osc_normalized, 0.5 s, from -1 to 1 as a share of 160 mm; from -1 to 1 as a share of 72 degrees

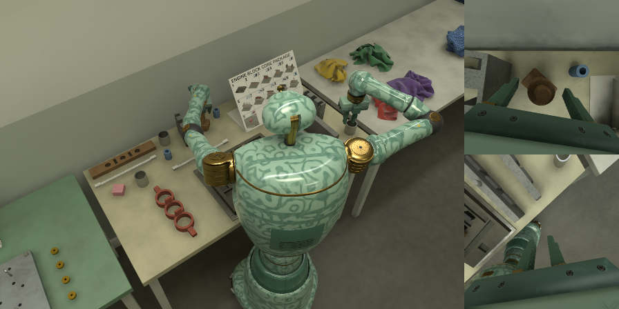R 351 -328 1109, 0 1 -100, 0 -100 -1, 24. L 695 315 911, 33 9 -94, 27 -96 0, 88. Base. Camera -735 226 2221, 65 -3 -76, -9 -99 -4

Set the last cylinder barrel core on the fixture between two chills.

[0.000, 0.000, 0.000, 0.000, 0.000, 0.000, 0.56, -0.003, 0.004, -0.081, 0.000, 0.000, 0.000, -0.59, 0.000, 0.000, 0.000]
